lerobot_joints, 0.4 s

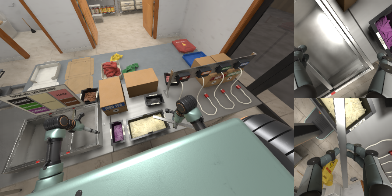R joints -22 16 137 16 -114 48, 280 -269 1060, 0 0 -100, 81 -58 0, 14, tips 0 -16 144, 12 15 145, -12 15 145. L joints -1 22 103 30 -90 54, 453 307 997, 18 -15 -97, -67 -74 -1, 126, tips 0 92 134, 12 -90 136, -12 -91 135. Torso joints 940. Base. Camera 119 -22 1689, 53 -17 -83, -31 -95 0
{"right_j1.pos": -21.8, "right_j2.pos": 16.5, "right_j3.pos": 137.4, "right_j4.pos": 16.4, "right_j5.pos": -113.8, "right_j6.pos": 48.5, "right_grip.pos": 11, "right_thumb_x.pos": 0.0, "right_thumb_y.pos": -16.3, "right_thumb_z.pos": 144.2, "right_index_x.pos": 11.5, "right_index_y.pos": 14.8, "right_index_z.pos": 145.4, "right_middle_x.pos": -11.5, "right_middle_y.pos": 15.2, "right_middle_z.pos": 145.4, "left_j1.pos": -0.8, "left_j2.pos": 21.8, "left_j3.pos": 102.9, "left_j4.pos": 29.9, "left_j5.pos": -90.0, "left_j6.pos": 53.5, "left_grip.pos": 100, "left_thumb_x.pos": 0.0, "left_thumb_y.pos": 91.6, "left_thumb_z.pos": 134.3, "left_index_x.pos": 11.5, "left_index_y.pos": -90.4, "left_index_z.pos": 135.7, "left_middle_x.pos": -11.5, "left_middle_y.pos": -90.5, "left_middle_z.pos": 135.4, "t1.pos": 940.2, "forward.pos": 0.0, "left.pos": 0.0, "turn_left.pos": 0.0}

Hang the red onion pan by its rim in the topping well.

{"right_j1.pos": -21.8, "right_j2.pos": 21.5, "right_j3.pos": 138.3, "right_j4.pos": 21.7, "right_j5.pos": -113.7, "right_j6.pos": 69.9, "right_grip.pos": 0, "right_thumb_x.pos": 0.0, "right_thumb_y.pos": 3.0, "right_thumb_z.pos": 135.7, "right_index_x.pos": 11.5, "right_index_y.pos": -1.9, "right_index_z.pos": 138.4, "right_middle_x.pos": -11.5, "right_middle_y.pos": -0.1, "right_middle_z.pos": 139.2, "left_j1.pos": -4.8, "left_j2.pos": 17.7, "left_j3.pos": 107.4, "left_j4.pos": 32.8, "left_j5.pos": -89.8, "left_j6.pos": 39.1, "left_grip.pos": 100, "left_thumb_x.pos": 0.0, "left_thumb_y.pos": 91.8, "left_thumb_z.pos": 134.1, "left_index_x.pos": 11.5, "left_index_y.pos": -90.8, "left_index_z.pos": 135.2, "left_middle_x.pos": -11.5, "left_middle_y.pos": -90.6, "left_middle_z.pos": 135.3, "t1.pos": 940.3, "forward.pos": 0.0, "left.pos": 0.0, "turn_left.pos": 0.0}
